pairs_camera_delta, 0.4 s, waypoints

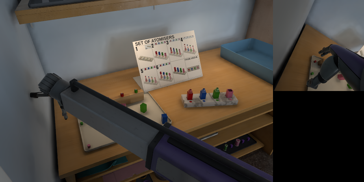R -311 80 883, 4 82 57, -3 -57 82, 93, tips 15 -7 123, 23 103 119, 6 102 123, -8 31 78, -18 32 70. Base. Camera 1466, -5 -82 -57

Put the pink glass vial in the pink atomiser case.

position x=+8 y=-9 z=-2 rotation rx=+0.2 ry=+2.9 rz=+1.9 grip=-10 thumb thumb_x=+0 thumb_y=+7 thumb_z=+0 index index_x=+0 index_y=-7 index_z=+3 middle middle_x=+0 middle_y=-8 middle_z=+0 ring ring_x=+0 ring_y=+0 ring_z=-1 little little_x=+0 little_y=+1 little_z=+0 | base forward=+0 left=+0 turn_left=+0.0
